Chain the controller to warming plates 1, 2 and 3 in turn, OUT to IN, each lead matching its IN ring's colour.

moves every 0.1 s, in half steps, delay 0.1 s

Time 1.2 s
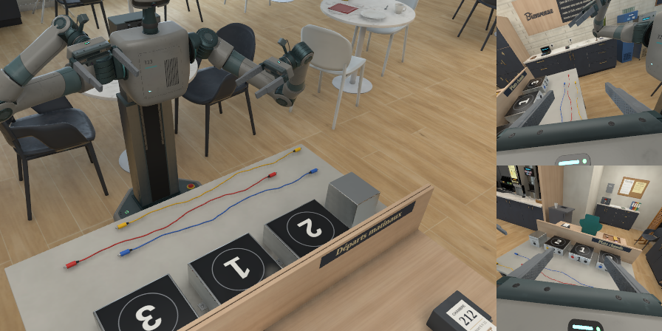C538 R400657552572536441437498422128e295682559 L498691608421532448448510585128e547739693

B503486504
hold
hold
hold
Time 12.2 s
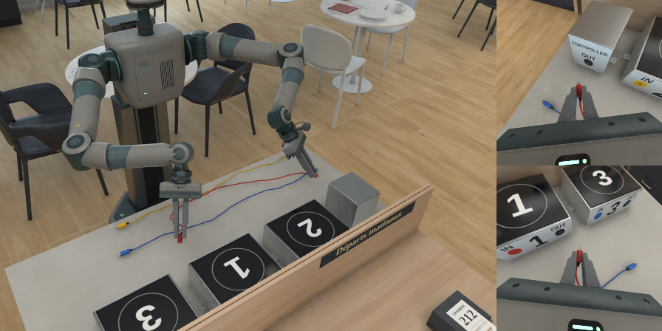C538 R452760489502582443400501498013e366712538 L568760571554582480465501406013e545682666

R630522541501452498500 L543522483498550499500
R618524534501450498500 L540522481497550501500
R601524523501450498500 L536524476499550502500
R585524512499450497500 L530524473500550500500e506518514
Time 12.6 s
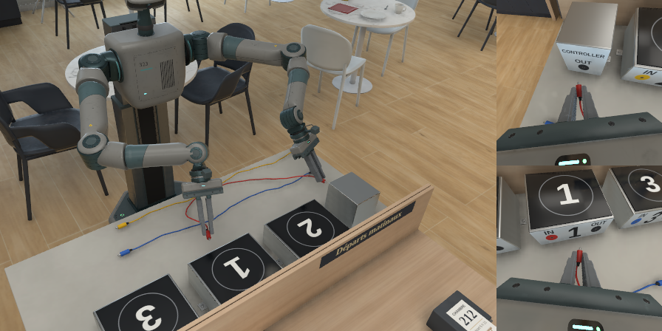C538 R473763496517582445404501472013e377713540 L575764568547582467442500419013e549685673

R565520501499454497500 L524520472498546499500e503516504
R548516494499460497500 L519512474498540499500e500516496
R533510486501472498500 L517508473498528499500
R524506481 L516504475
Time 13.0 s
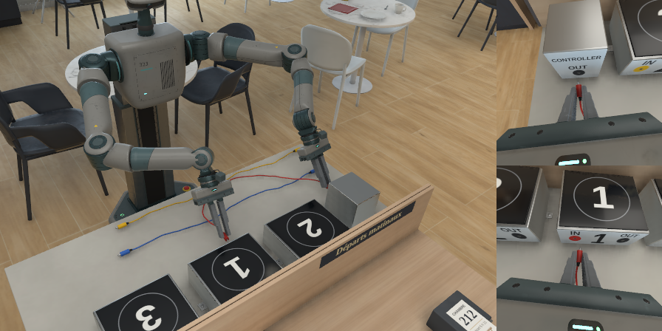C538 R486768497532582452416501446013e380715541 L580768563535582455421500438013e550688676

R516502483 L510502481
hold
R502498496498498499500 L499498497
hold
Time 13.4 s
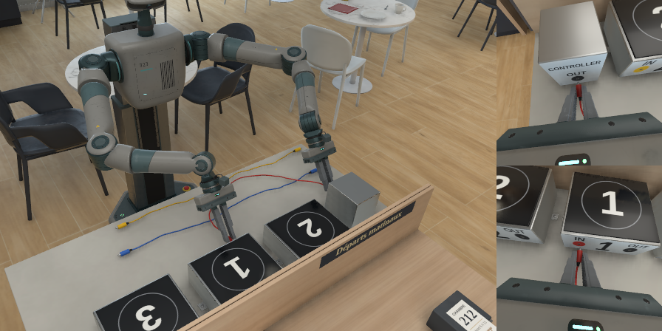C538 R489769494534582454418502443013e382714542 L582769560533582453419500442013e549689674

hold
R496498503500500500500
hold
hold
L496496500
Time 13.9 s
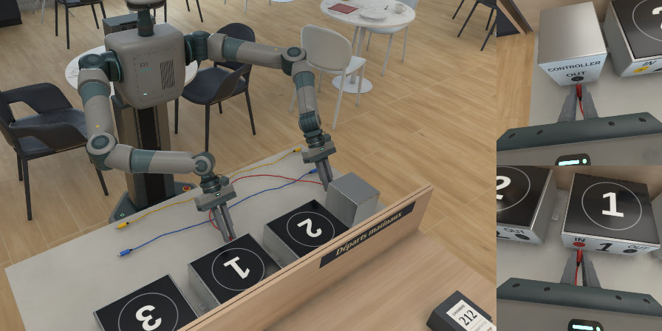C538 R489769494534582454418502442013e382715542 L582769560533582453419500442013e549689674

hold
hold
R503498504 L497496501
R506500506 L500496500
L504496497
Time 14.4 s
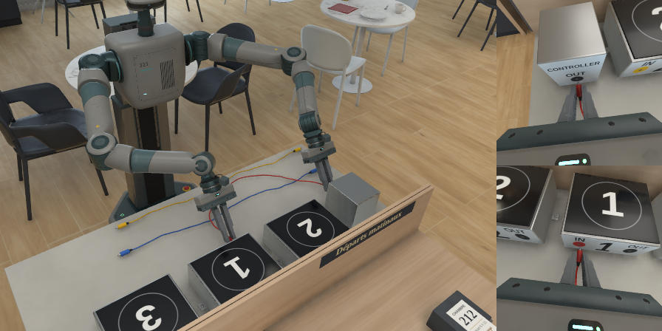C538 R490769495534582454418502442013e382715542 L582769560533582453419500442013e549689673

R504498500 L506498494
R502498496 L507498490
R503498495 L508498486
R503498495 L509496484
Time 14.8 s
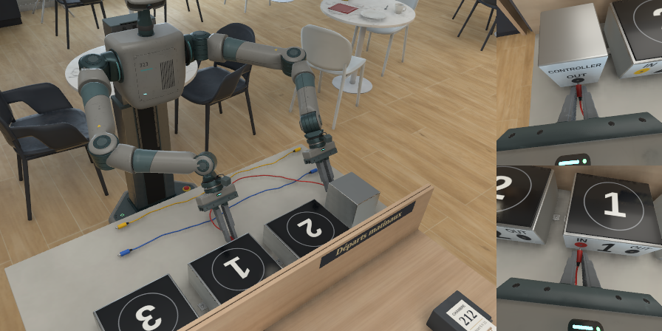C538 R491769495534582454418502442013e384715542 L583769559533582453419500442013e548690672

R501496494 L509496484
R502496492 L509496482
R506498489 L509496482
R510498485 L509496482
